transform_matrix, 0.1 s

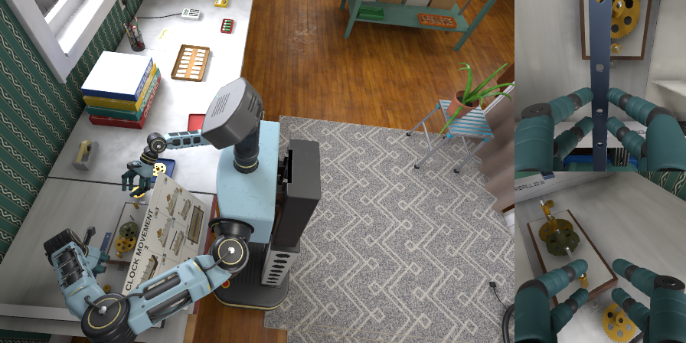R 535 -72 112, 40 69 -60, 87 -49 1, 25, tips 18 -21 131, 19 20 131, -19 21 131, -19 -21 131. L 545 231 146, 0 -1 -100, -100 -1 0, 12, tips 18 14 131, 19 -14 130, -19 -14 130, -19 14 131. Base. Camera 59 430 1166, -1 -53 -85, -99 -9 7
right matrix: 0.294 0.869 0.398 0.535 0.528 -0.495 0.690 -0.072 0.797 0.008 -0.605 0.112; gripper: 0.025; thumb: 0.018 -0.021 0.131; index: 0.019 0.020 0.131; middle: -0.019 0.021 0.131; ring: -0.019 -0.021 0.131
left matrix: 0.011 -1.000 0.001 0.545 -1.000 -0.011 -0.005 0.231 0.005 -0.001 -1.000 0.146; gripper: 0.012; thumb: 0.018 0.014 0.131; index: 0.019 -0.014 0.130; middle: -0.019 -0.014 0.130; ring: -0.019 0.014 0.131
base: 0.000 0.000 0.000

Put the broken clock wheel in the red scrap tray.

right matrix: 0.122 0.980 0.158 0.530 0.614 -0.199 0.764 -0.026 0.780 0.004 -0.626 0.121; gripper: 0.024
left matrix: 0.012 -1.000 0.002 0.546 -1.000 -0.012 -0.005 0.232 0.005 -0.002 -1.000 0.147; gripper: 0.000; thumb: 0.018 -0.001 0.124; index: 0.020 0.010 0.117; middle: -0.018 0.011 0.117; ring: -0.018 -0.010 0.118
